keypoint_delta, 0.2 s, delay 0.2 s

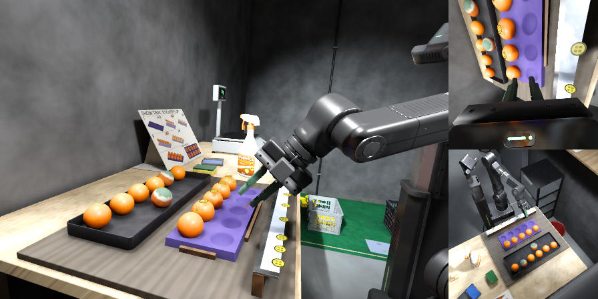R 63 191 483, -62 76 19, 73 65 -22, 24. Base. Camera 319, 1 19 98, 100 -5 0

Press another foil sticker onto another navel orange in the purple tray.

R386493514529530491523511493 B500500500
